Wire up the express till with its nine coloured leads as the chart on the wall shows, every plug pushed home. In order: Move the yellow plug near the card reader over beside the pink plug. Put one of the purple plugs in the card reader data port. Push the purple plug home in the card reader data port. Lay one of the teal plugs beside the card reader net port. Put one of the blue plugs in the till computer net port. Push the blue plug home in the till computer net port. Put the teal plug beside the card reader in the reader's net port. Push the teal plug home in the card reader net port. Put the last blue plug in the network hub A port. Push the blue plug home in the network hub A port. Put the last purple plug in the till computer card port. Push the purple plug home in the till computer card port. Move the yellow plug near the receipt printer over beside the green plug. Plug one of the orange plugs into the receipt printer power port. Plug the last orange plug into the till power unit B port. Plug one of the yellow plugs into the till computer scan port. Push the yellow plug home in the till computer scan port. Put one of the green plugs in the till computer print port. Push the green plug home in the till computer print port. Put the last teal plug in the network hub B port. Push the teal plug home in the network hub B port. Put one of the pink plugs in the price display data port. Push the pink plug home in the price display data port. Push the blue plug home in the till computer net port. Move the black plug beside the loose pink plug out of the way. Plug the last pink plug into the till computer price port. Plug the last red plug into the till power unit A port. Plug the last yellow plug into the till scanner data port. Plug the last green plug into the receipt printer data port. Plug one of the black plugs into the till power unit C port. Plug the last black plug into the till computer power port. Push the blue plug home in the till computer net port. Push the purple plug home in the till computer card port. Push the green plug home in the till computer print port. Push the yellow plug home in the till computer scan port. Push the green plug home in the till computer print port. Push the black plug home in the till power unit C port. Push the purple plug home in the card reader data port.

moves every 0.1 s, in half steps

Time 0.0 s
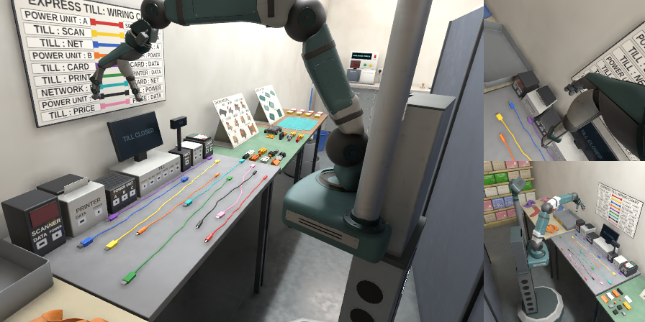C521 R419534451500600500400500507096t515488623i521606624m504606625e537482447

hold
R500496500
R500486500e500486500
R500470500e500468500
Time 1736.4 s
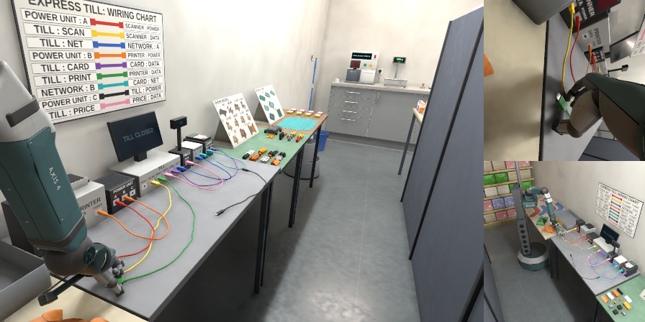C521 R436635392539590518459500591013t517527606i517567607m506543574e427503328

hold
hold
R500502500
Ri500499501
hold
hold
Rt500505500i500495500
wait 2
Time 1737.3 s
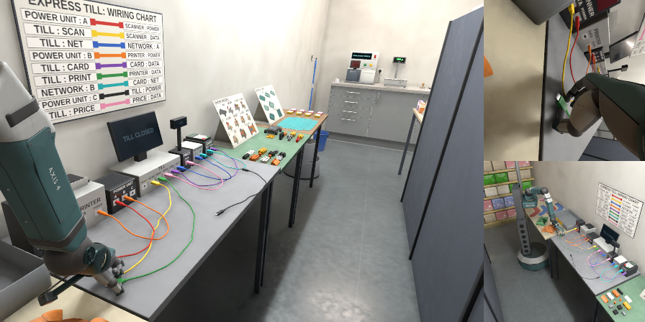C521 R436635392539590518459500591008t517530606i518563608m506543574e427503328

Ri500495500
Rt500502500
Rt500498500i500499500
Rt501501499i501497499m500500499
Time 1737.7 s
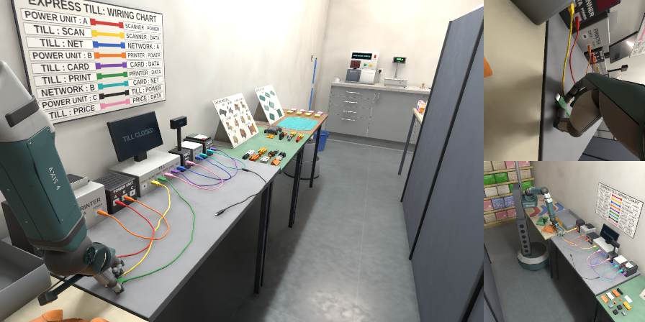C521 R436635392539590518459500591006t517531607i518561608m506543574e427503328

Rt501503498i501496498m500500497
hold
Rm500500497
Rm500500497
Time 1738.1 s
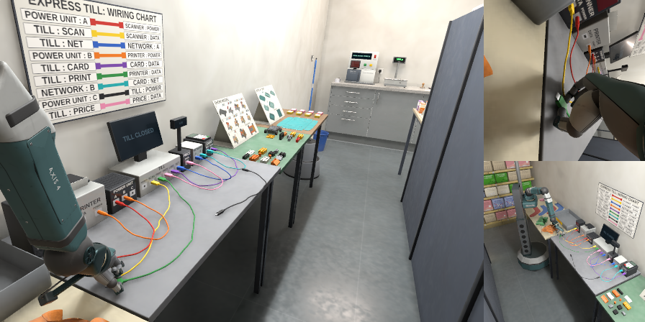C521 R436635392539590518459500591005t518532606i518561607m506543570e427503328

Rm500500497
Rm500500497
hold
Rm500500497
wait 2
Ri501496499m500501499
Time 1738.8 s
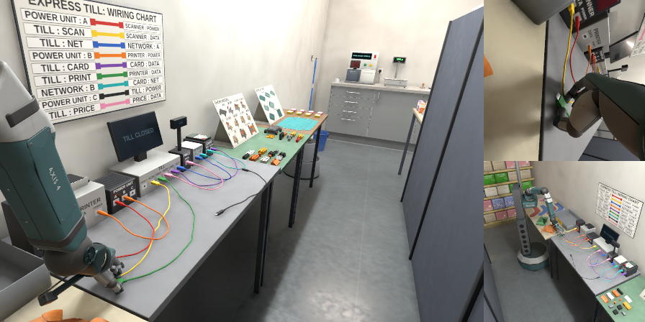C521 R436635392539590518459500591005t518533606i518561607m507543565e427503328

hold
hold
hold
hold
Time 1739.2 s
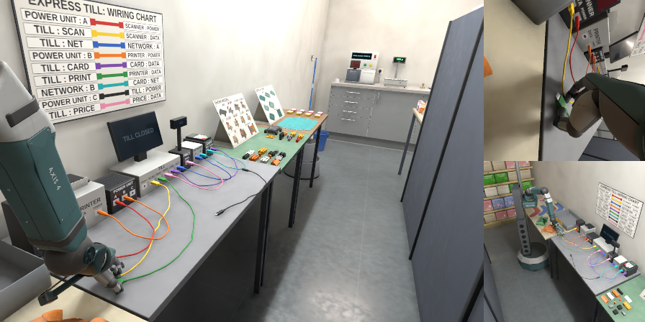C521 R436635392539590518459500591005t518533606i519561608m507544565e427503328

R502502500497506505500
R502502500497512511500
R504502499495514512500
R506502500495514512500
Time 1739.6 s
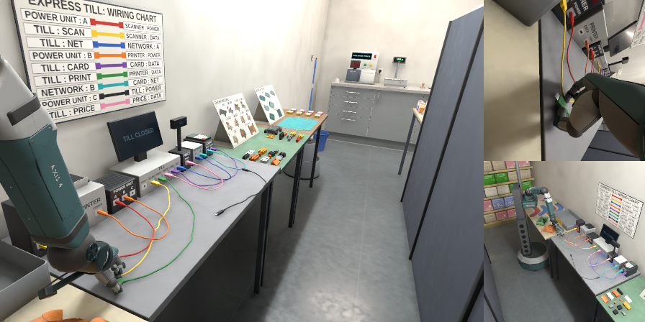C521 R436635392535593513465500594005t518533606i519561608m507544565e428503328

R506500500495516514500
R504500501495516514500
R504500501495516514500
R506500500497516513500i500496499m500500501
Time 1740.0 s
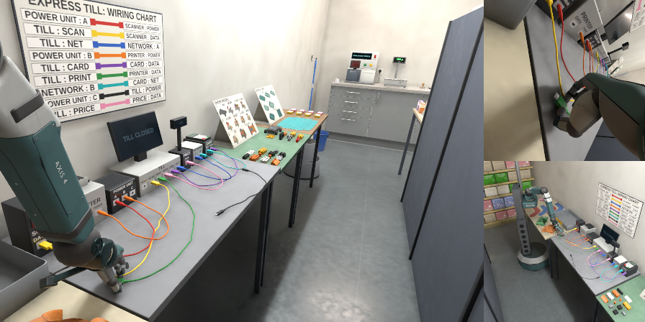C521 R436635391527596506477500597005t518533606i519561608m507544565e429502327

R506502500497516513500t500501500
R504502499499516513500i500497499m500500502
R504500499499516513500m500500502
R504500499499516513500
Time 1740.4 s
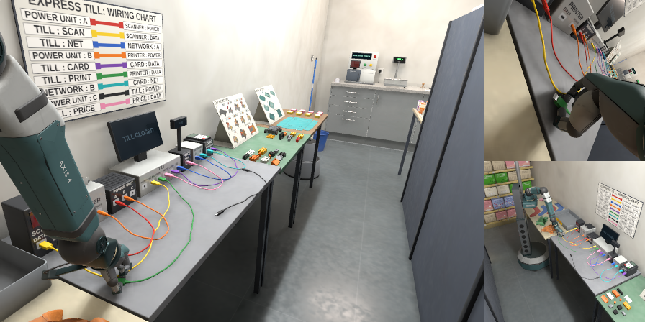C521 R437635391518598503489499599005t518532606i518561608m506544566e430502327

R504502499499516513500
R504502499499516513500
R504500499499518513500
R504500501499518513500
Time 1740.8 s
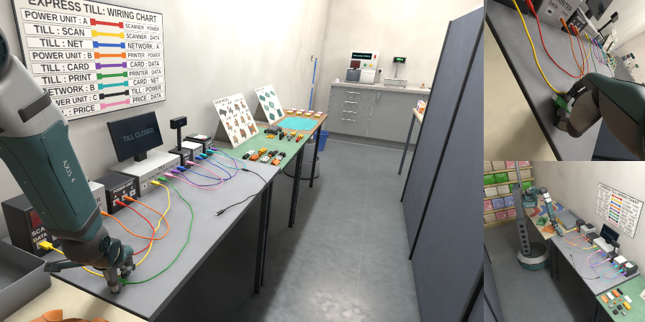C521 R437635391508600500503500600005t518532606i518561608m506544567e431502327

R504502501501516512500
R504502499501516512500
R504500499501518512500
R504500499501518512500
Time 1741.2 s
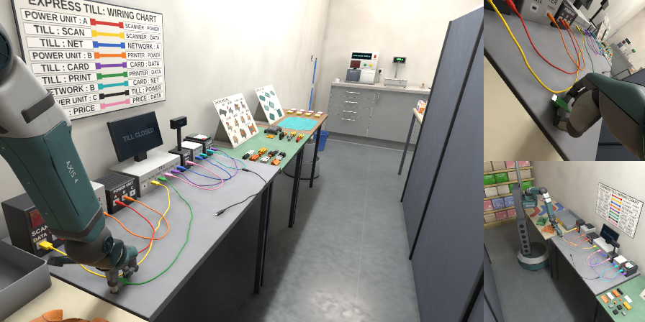C521 R438635391499600500516500599005t518532606i518561608m506544567e432502327

R504502499503518512500
R504502499503518512500
R504500499503516512500
R502500500503516512500
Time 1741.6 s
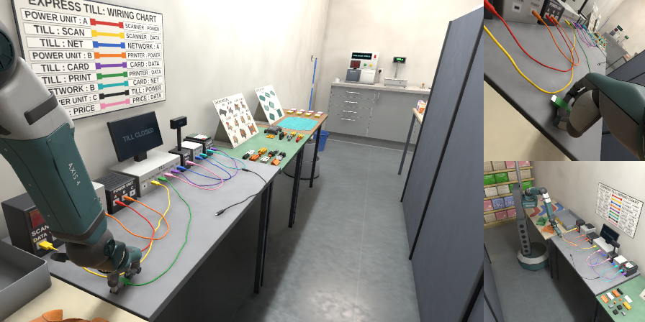C521 R438635391491599503529500596005t518532606i518561608m506544567e433502327

R502502500503518512500
R502502500503518512500
R502500500505516511500
R502500500507516511500
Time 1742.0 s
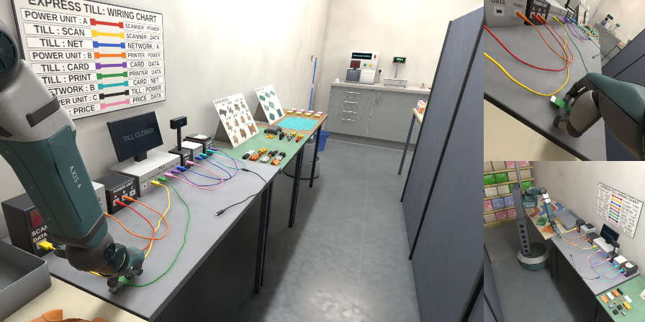C521 R438635391482598508541500591005t518532606i518561608m506544567e433503327

R502502500507516511500
R500502500505516513500
R500500498505516513500
R500500498507516513500
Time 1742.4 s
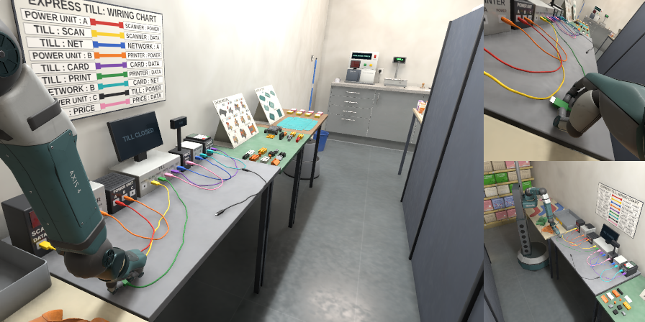C521 R438635391475596515551500586005t518532606i518561608m506544567e434503327

R500500498507516511500
R500500500507514511500
R500500500509514510500
R502500500509514510500
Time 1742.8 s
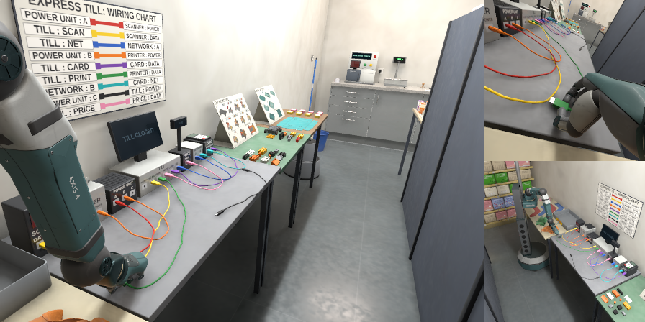C521 R438635391469592524560500580005t518532606i518561608m506544567e434504327

R502502500509514512500
R500502498509514512500
R500502498509514512500
R500500500509512510500
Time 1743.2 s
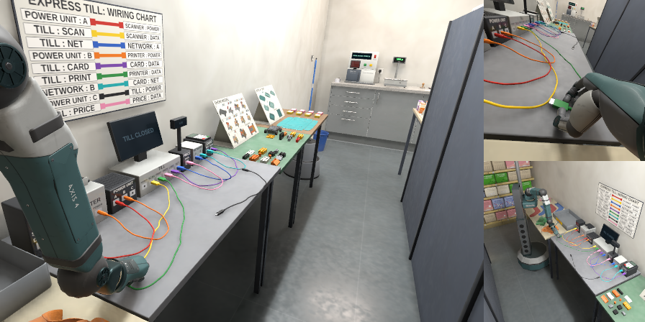C521 R438635392465587533568500573005t518532606i518561608m506544567e434506328

R500500500
R500500500502502501500
hold
hold
R500494500
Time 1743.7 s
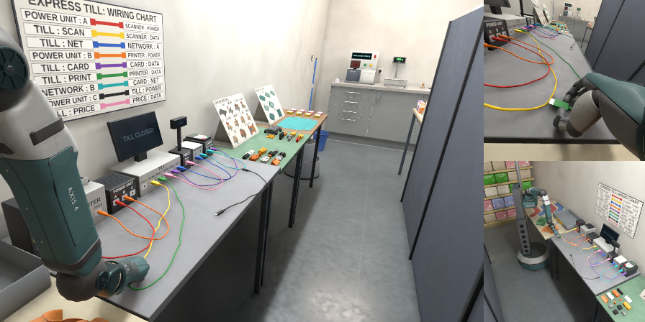C521 R438635392464586535570500572005t518532606i518561608m506544567e435507328

R498486500
R493476504
R485472508499498502500
R479476516
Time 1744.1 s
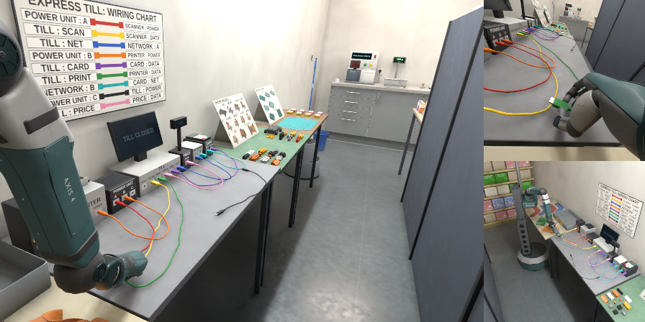C521 R436631393463586535569500572005t518532606i518561608m506544567e433503327

R473482523500496500500
R465490532500492500500
R458494539500490500500
R457496544500490500500
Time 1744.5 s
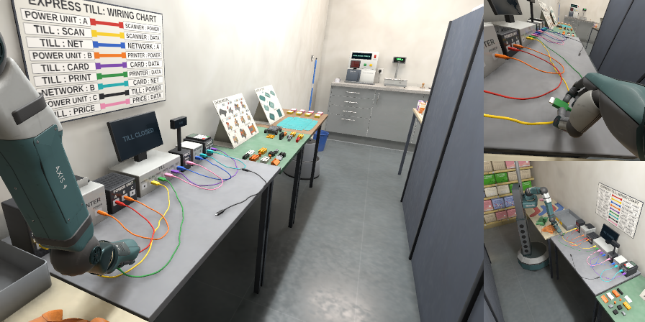C521 R429628399461586533566501575005t518532606i518561608m506544567e429502327

R455498544500490498500
R459498543500490498500
R461496543500490498500
R465496542500492498500
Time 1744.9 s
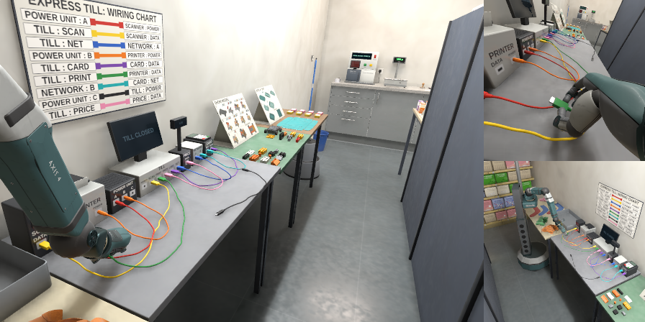C521 R420628409460587529560500580005t518532606i518561608m506544567e424505328

R467498541500492498500
R471498542499492496500
R471498542499492496500
R473498540497492497500
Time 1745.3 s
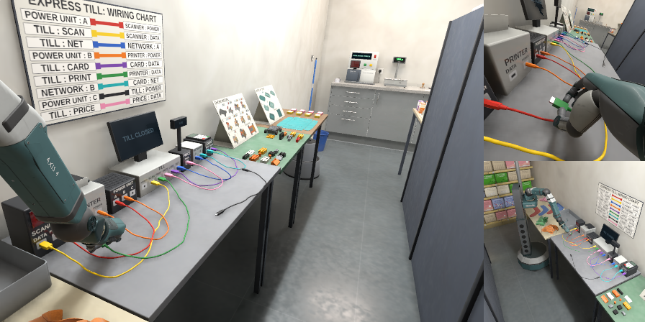C521 R414628418460588526555500584005t518532606i518561608m506544567e421510330

R475498539497492497500
R475498539499492496500
R473498540500492498500
R476500537500494498500
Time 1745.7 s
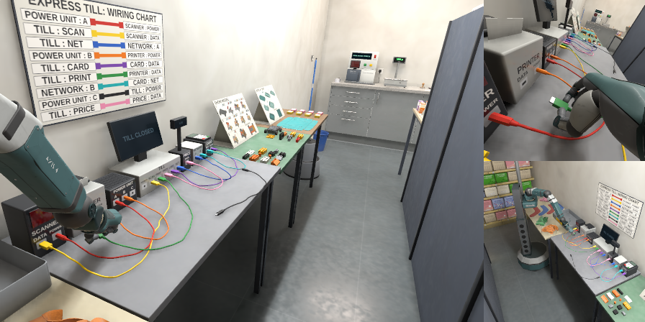C521 R408628426461589522550500587005t518532606i518561608m506544567e418515331

R481498532500494498500
R488498517500496498500
hold
hold
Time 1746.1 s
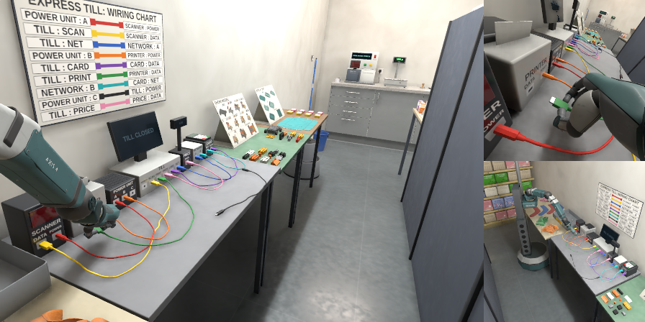C521 R405627430462590520547500588005t518532606i518561608m506544567e417519331

hold
R507508494
R514514490500502500500
R517516487
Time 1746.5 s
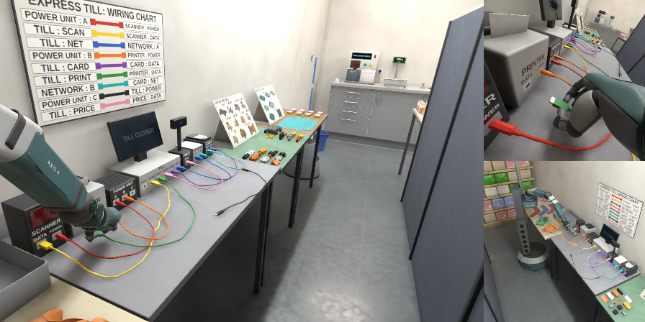C521 R407629429462590521548500588005t518532606i518561608m506544567e417519331

R517516487500504500500
R514518490
R511516493
R507514496
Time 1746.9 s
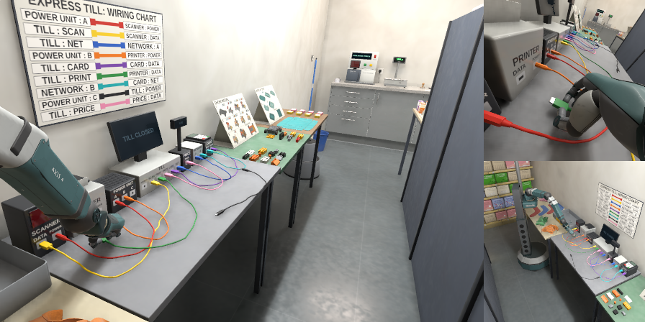C521 R410632427462590521549500587005t518532606i518561608m506544567e419520331

R503514497
R500512500
R500510500
R500506500
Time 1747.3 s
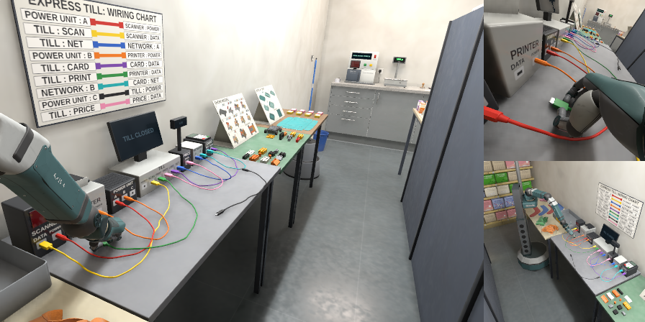C521 R410635427462590521549500587005t518532606i518561608m506544567e419523331

hold
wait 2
Rt500501500i500499500
Rt500499500i500501500
Rt500497500i500503500
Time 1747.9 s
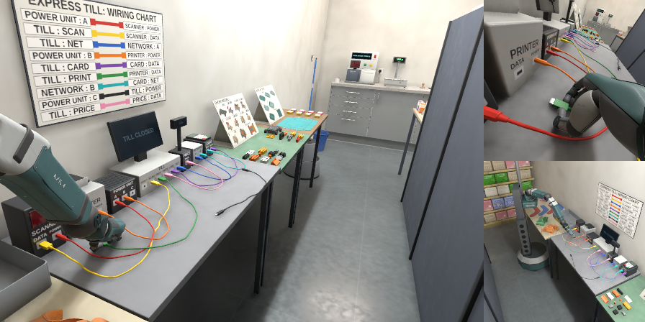C521 R410635427462590521549500587006t518532607i518561608m506544567e419523331

Rt500494501i500505499
Rt500495501
Rt499498500i499503500m500500502
Rm500499505
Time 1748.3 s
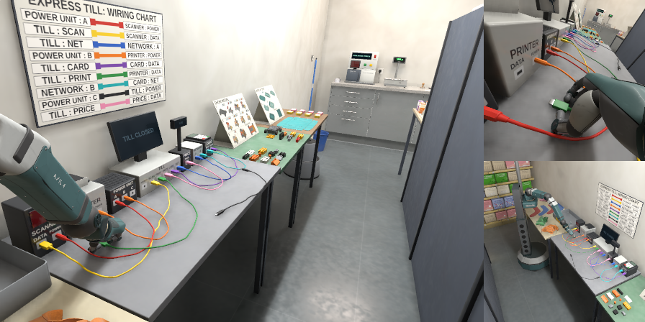C521 R410635427462590521549500587014t518526607i518566608m506544567e419523331

hold
Rm500500504
Rm500500503
hold
hold
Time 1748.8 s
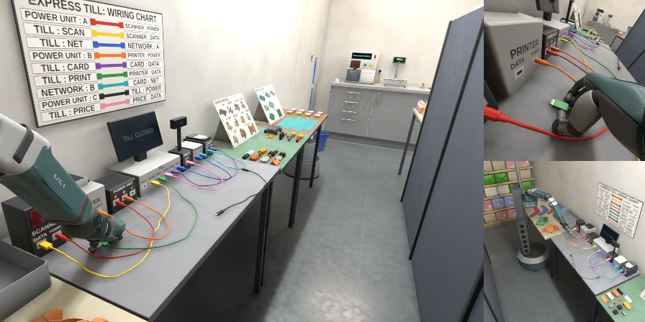C521 R410635427462590521549500587013t517527607i517566608m506543574e419523331

hold
hold
hold
R498500500502500501500
R498502500
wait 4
R500502500
hold
Rt500501500
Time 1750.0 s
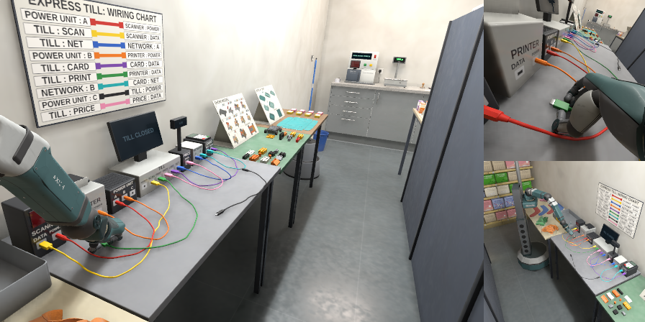C521 R410636427462590522550499587013t517527607i517566608m506543574e419523331

hold
Rt501505500i501495500
Rt500505500
Ri501495500
Ri501495500
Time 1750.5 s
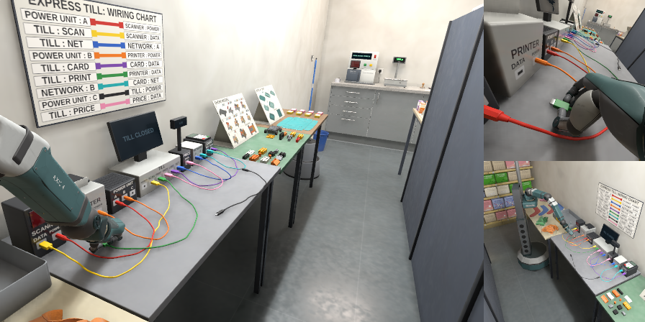C521 R410636427462590522549499587006t518532606i518562608m506543574e419523331

Rt500497500i500499500
Rt500499499i500498498m500500499
Rt500501499i500497498m500500497
Rt500504498i500496498
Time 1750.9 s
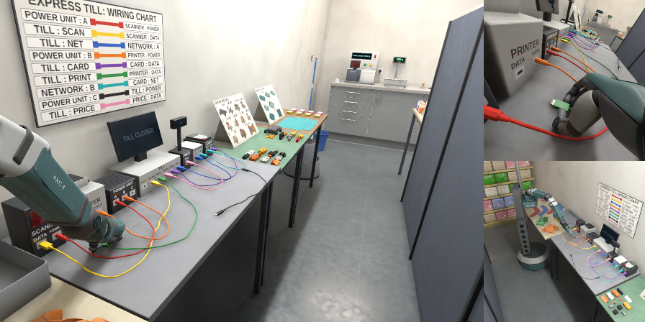C521 R410636427462590522550499587006t518531606i518560607m507543572e419523331

Rt500503499i500497499m500500497
Rm500500497
Rt499501500i500498500m500500497
hold
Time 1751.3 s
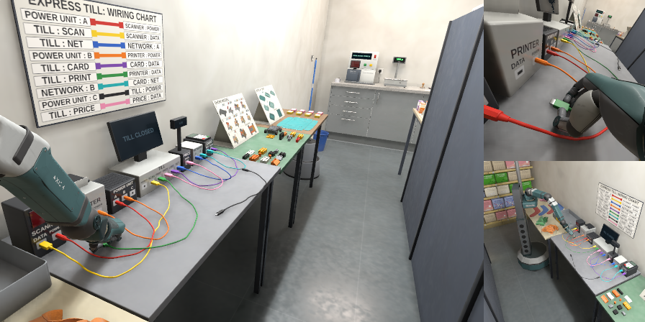C521 R410636427462590522549499587005t518532606i518560608m507543569e419523331

hold
Rt500501499
hold
hold
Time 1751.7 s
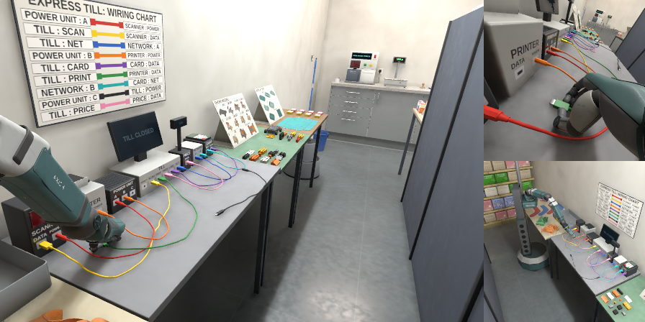C521 R410636427462590522550499587005t518532606i518560608m507543568e419523331

hold
hold
R500496500
R500492500
R498490500
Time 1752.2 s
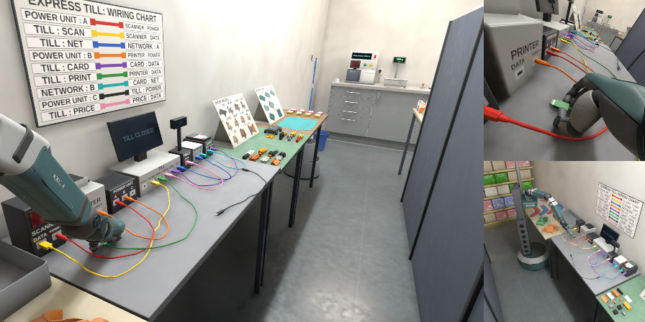C521 R410635427462590522550499587005t518532606i518560608m507543568e419523331

R498490500
hold
hold
hold
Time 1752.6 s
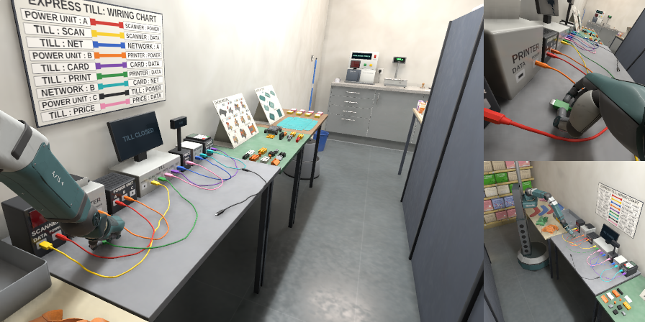C521 R410634427462590522549499587005t518532606i518560608m507543568e419522331

R499492502498500500500t500503499i501495497
R495482503t500506497i501492495m500501499
R490480509500498500500t500508496i502490494m500501498
R487482514502496500500i502490495m500500497
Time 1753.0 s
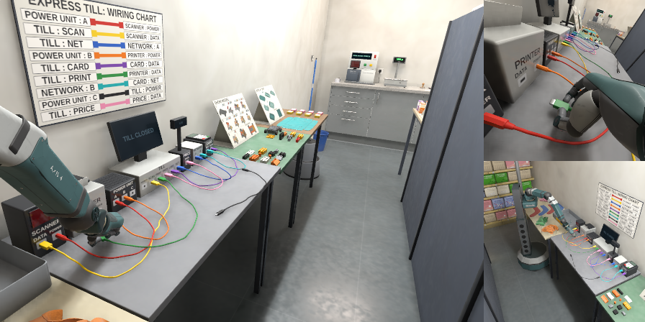C521 R409631428462590522549500587005t518532606i518560608m507544567e418520331

R484482518503494497500t500509496i502489495m500500497
R481484521505494497500m500500497
R479486522505494497500m500501498
R478488520503494497500
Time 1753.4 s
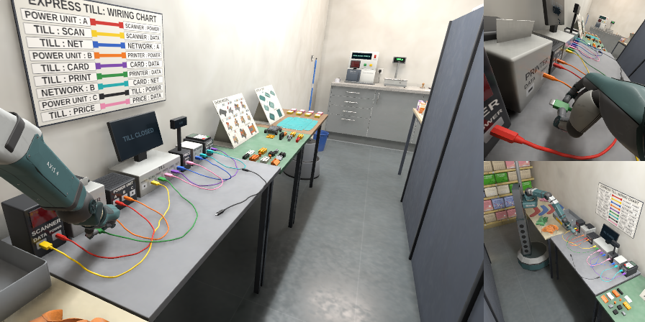C521 R405628432463590523545496589005t518532606i518560609m507544564e417521331

R479492516502496500500
R480496511
R480498509500498502500
R482498509
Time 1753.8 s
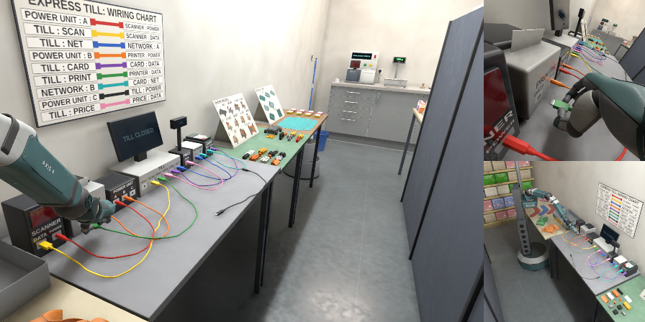C521 R400627435462590523543496590005t518532606i518560609m507545563e415523331

R489500505
hold
hold
R496500501
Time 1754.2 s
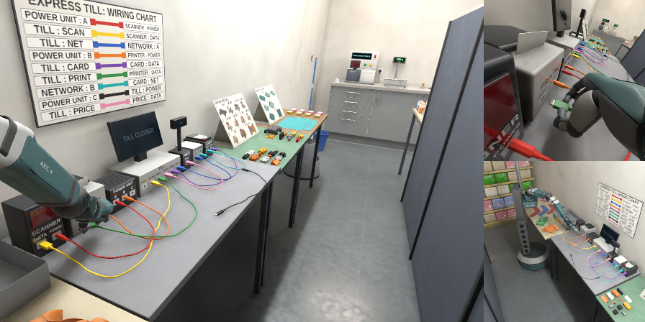C521 R399627436462590523543496590005t518532606i518560609m507545563e414524331

R494500501
R492500502
R493500504502500500500
R493500504
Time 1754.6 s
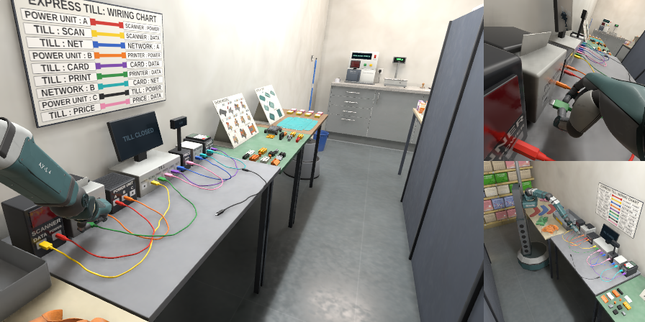C521 R397627437461589523542495590005t518532606i518560609m507545563e413524331

R493500504500500500500
R493500504
R492500502500500500500
R492500502
